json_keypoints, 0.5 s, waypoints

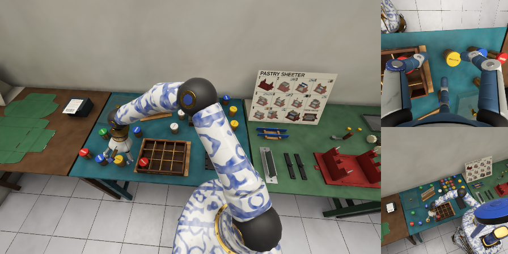R 304 499 112, -16 24 -96, 55 83 12, 71, tips 0 -43 147, 38 22 147, -38 21 147. Base. Camera 13 157 794, 58 5 -81, 8 -100 0
{"arm": {"points": [323.3, 470.1, 227.3, 279.6, 461.8, 106.9, 329.1, 537.1, 118.0], "thumb": [0.0, -43.4, 146.9], "index": [37.8, 21.5, 146.6], "middle": [-37.6, 21.5, 146.9]}, "base": [0.0, 0.0, 0.000]}

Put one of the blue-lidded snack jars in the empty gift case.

{"arm": {"points": [325.5, 616.4, 212.7, 283.5, 614.5, 91.5, 338.4, 685.0, 105.2], "thumb": [0.0, -43.4, 146.1], "index": [37.9, 21.4, 146.5], "middle": [-37.3, 21.9, 146.7]}, "base": [0.1, 0.0, 0.000]}
